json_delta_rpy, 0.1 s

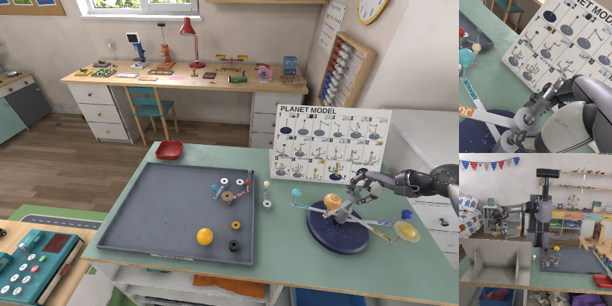R 436 -419 968, 0 38 -93, 100 0 0, 23, tips 12 21 104, 20 57 105, 5 57 105, -8 34 51. Base. Head -8 41. Camera 133 -14 1438, 75 -10 -65, -14 -99 0

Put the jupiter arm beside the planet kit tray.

{"arm": {"position": {"x": 0.1, "y": -0.1, "z": 16.0}, "grip": 0.10, "ring": {"ring_x": 0.0, "ring_y": 0.0, "ring_z": -1.2}}}
